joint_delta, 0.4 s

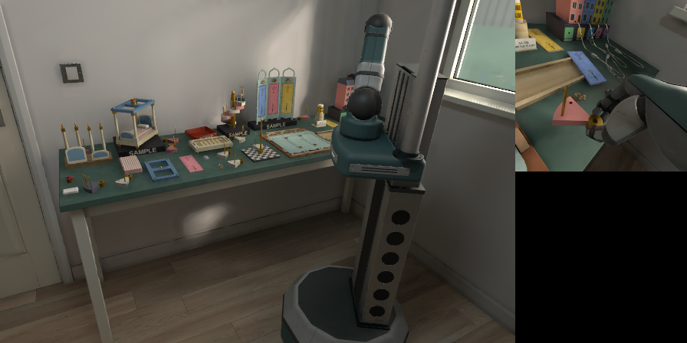R joints 102 41 125 -28 32, -19 -504 859, 28 -22 -93, -61 -79 0, 18, tips 15 28 124, 21 61 126, 4 59 125. Torso joints 672. Base. Camera 307 1214 1479, 8 -89 -45, -99 -11 3

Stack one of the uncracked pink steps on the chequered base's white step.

R511372507620499485t502520494i499485495m500495498 B500500500
